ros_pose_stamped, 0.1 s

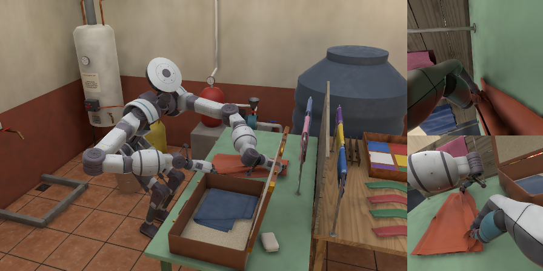R 621 -194 43, 2 77 -64, 100 -3 0, 0, tips 19 45 154, 29 63 155, 6 67 155. L 975 2 45, 2 86 -51, -100 2 0, 0, tips 21 -43 154, 29 -62 155, 7 -60 153. Base. Camera 1442 -1709 1114, -45 78 -44, 87 49 -2
right_pose: {position: {x: 0.6214, y: -0.1937, z: 0.0433}, orientation: {x: -0.650, y: -0.630, z: -0.304, w: 0.298}}
right_gripper: {position: 0.0000}
right_thumb: {thumb_x: 0.0192, thumb_y: 0.0450, thumb_z: 0.1537}
right_index: {index_x: 0.0287, index_y: 0.0630, index_z: 0.1549}
right_middle: {middle_x: 0.0063, middle_y: 0.0674, middle_z: 0.1549}
left_pose: {position: {x: 0.9747, y: 0.0021, z: 0.0447}, orientation: {x: -0.609, y: 0.622, z: 0.344, w: 0.353}}
left_gripper: {position: 0.0000}
left_thumb: {thumb_x: 0.0211, thumb_y: -0.0429, thumb_z: 0.1535}
left_index: {index_x: 0.0289, index_y: -0.0620, index_z: 0.1547}
left_middle: {middle_x: 0.0065, middle_y: -0.0598, middle_z: 0.1527}
base: {forward: 0.0000, left: 0.0000, turn_left: 0.000}

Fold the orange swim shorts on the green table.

right_pose: {position: {x: 0.6220, y: -0.2070, z: 0.0404}, orientation: {x: -0.663, y: -0.624, z: -0.296, w: 0.289}}
right_thumb: {thumb_x: 0.0250, thumb_y: 0.0774, thumb_z: 0.1403}
right_index: {index_x: 0.0287, index_y: 0.0403, index_z: 0.1452}
right_middle: {middle_x: 0.0069, middle_y: 0.0573, middle_z: 0.1498}
left_pose: {position: {x: 0.9801, y: -0.0100, z: 0.0418}, orientation: {x: -0.606, y: 0.620, z: 0.347, w: 0.358}}
left_thumb: {thumb_x: 0.0254, thumb_y: -0.0761, thumb_z: 0.1401}
left_index: {index_x: 0.0286, index_y: -0.0396, index_z: 0.1444}
left_middle: {middle_x: 0.0070, middle_y: -0.0537, middle_z: 0.1485}
base: {forward: -0.0001, left: 0.0000, turn_left: 0.000}
